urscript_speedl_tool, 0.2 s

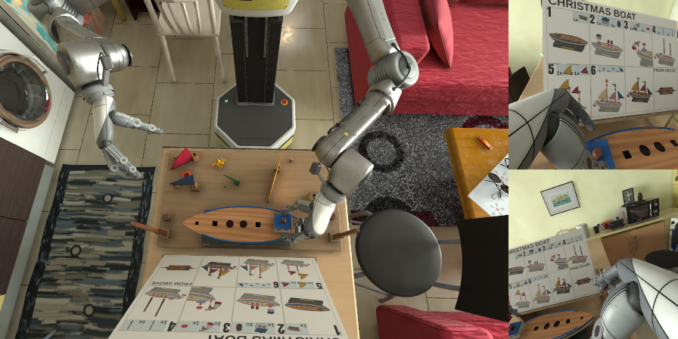R -255 580 249, 72 64 -27, -36 0 -93, 104, tips 9 -10 133, 25 112 135, 6 113 135, -11 113 131. L 87 730 98, -66 75 0, 0 0 100, 32, tips 13 -17 134, 17 -83 136, 7 -47 79, -11 -44 70. Base. Camera 1767, 0 94 33, 100 0 0

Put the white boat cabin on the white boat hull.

speedl(in_tool([0.000, 0.000, 0.000, 0.00, 0.00, 0.00]), a=5) # right
rq_move(0) # right
set_thumb([0.000, 0.000, 0.000]) # right
set_index([0.000, 0.000, 0.000]) # right
set_middle([0.000, 0.000, 0.000]) # right
set_ring([0.000, 0.000, 0.000]) # right
speedl(in_tool([0.026, 0.000, -0.029, 0.00, 0.00, 0.00]), a=5) # left
rq_move(179) # left
set_thumb([0.000, 0.000, 0.000]) # left
set_index([-0.006, -0.003, 0.000]) # left
set_middle([0.000, 0.000, 0.000]) # left
set_ring([0.000, 0.000, 0.000]) # left
set_base([0.000, 0.000, 0.00])
